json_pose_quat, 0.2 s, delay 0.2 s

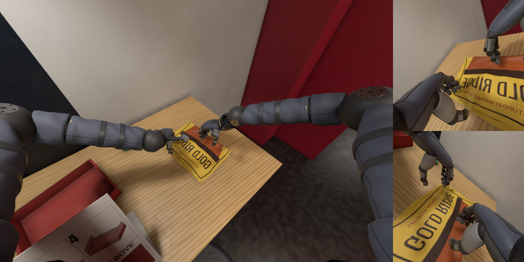R 572 -55 864, -9 3 -100, 68 73 -4, 45, tips 15 18 124, 21 78 126, 4 78 125, -13 80 122, -27 82 109. L 546 112 860, 5 -9 -99, -100 -4 -5, 50, tips 15 -14 124, 21 -80 125, 4 -79 125, -13 -80 121, -28 -81 109. Base. Head 0 49. Camera 128 -1 1441, 66 0 -75, 0 -100 0
{"right": {"position": [0.572, -0.055, 0.864], "rotation": [0.048, -0.367, -0.929, 0.002], "gripper": 0.045, "thumb": [0.015, 0.018, 0.124], "index": [0.021, 0.078, 0.126], "middle": [0.004, 0.078, 0.125], "ring": [-0.013, 0.080, 0.122], "little": [-0.027, 0.082, 0.109]}, "left": {"position": [0.546, 0.112, 0.860], "rotation": [0.014, 0.719, -0.693, 0.051], "gripper": 0.050, "thumb": [0.015, -0.014, 0.124], "index": [0.021, -0.080, 0.125], "middle": [0.004, -0.079, 0.125], "ring": [-0.013, -0.080, 0.121], "little": [-0.028, -0.081, 0.109]}, "base": [0.000, 0.000, 0.000], "head": [-0.001, 0.852]}

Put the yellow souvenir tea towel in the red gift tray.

{"right": {"position": [0.627, -0.048, 0.847], "rotation": [0.054, -0.320, -0.945, -0.028], "gripper": 0.050, "thumb": [0.015, 0.014, 0.124], "index": [0.021, 0.079, 0.126], "middle": [0.004, 0.080, 0.125], "little": [-0.028, 0.083, 0.110]}, "left": {"position": [0.535, 0.073, 0.846], "rotation": [0.024, 0.796, -0.602, 0.060], "thumb": [0.015, -0.013, 0.125]}, "head": [-0.001, 0.855]}
